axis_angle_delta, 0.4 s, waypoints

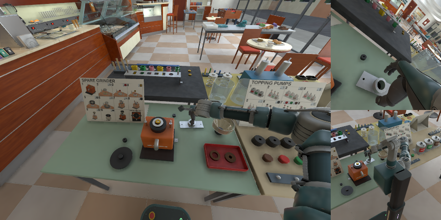R 604 -117 80, -1 1 -100, 100 1 -1, 71, tips 15 4 124, 24 89 125, 6 90 125, -10 41 66, -21 39 60. Base. Head 6 46. Camera 134 4 633, 69 7 -72, 10 -99 0

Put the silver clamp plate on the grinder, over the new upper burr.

position: 0.7 -1.0 -1.8; rotation: 0.09 -0.99 -0.10 0.2; gripper: 7.0; thumb: 0.0 0.0 0.0; index: 0.0 0.0 0.0; middle: 0.0 0.0 0.0; ring: 0.0 0.0 -0.1; little: 0.0 0.0 0.0
